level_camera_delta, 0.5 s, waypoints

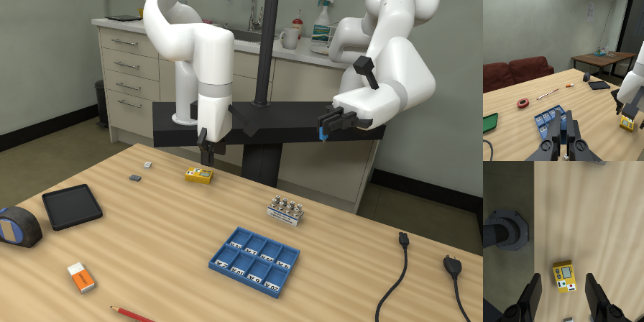R -39 378 733, 2 100 0, -36 1 -93, 60. L 192 234 610, -84 20 -51, -51 5 86, 7. Camera 1225, 4 48 88, 100 -8 0

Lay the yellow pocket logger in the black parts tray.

R495505505500478502500 L500500500500500500493
